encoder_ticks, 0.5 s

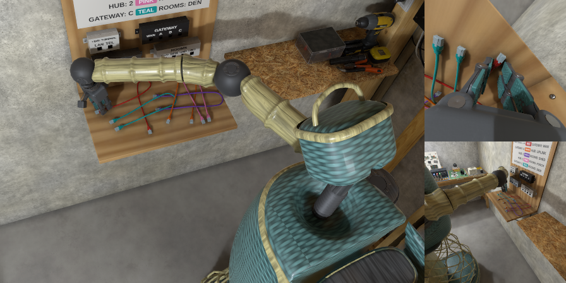R joints 91 -12 73 49 92 87 -49, 859 259 924, 8 -22 -97, 94 34 0, 23. Torso joints 692. Base. Camera -175 522 2260, 45 -35 -82, -46 -88 12
3085,1911,2884,2605,3091,3038,1490,23,692,0,0,2048

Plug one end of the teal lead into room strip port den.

3107,1999,2927,2751,3118,3021,1599,23,693,0,0,2048
